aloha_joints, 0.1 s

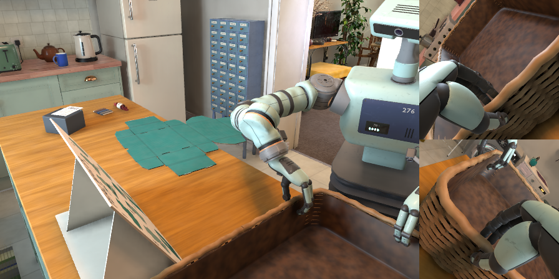R joints 80 52 -42 77 124 -86 -8, 620 -139 94, 3 8 -100, 34 94 8, 22, tips 12 22 104, 18 57 105, 3 56 105. L joints 84 48 -50 101 83 -91 74, 603 74 95, 8 -3 -100, -94 34 -9, 22, tips 13 -22 105, 18 -57 105, 3 -57 105. Torso joints 176. Base. Camera 1210 14 522, -77 -49 -41, -53 85 -1
[1.462, 0.842, -0.880, 1.758, 1.443, -1.597, 1.290, 0.27, 0.013, -0.022, 0.105, 0.018, -0.057, 0.105, 0.003, -0.057, 0.105, 1.399, 0.900, -0.736, 1.339, 2.165, -1.505, -0.135, 0.28, 0.012, 0.022, 0.104, 0.018, 0.057, 0.105, 0.003, 0.056, 0.105, 0.176, 0.000, 0.000, 0.000]

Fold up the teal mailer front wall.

[1.483, 0.848, -0.875, 1.754, 1.470, -1.612, 1.292, 0.34, 0.013, -0.017, 0.105, 0.018, -0.062, 0.105, 0.003, -0.062, 0.105, 1.419, 0.905, -0.736, 1.334, 2.180, -1.521, -0.120, 0.35, 0.012, 0.016, 0.104, 0.018, 0.063, 0.105, 0.003, 0.062, 0.105, 0.176, 0.000, 0.000, 0.000]
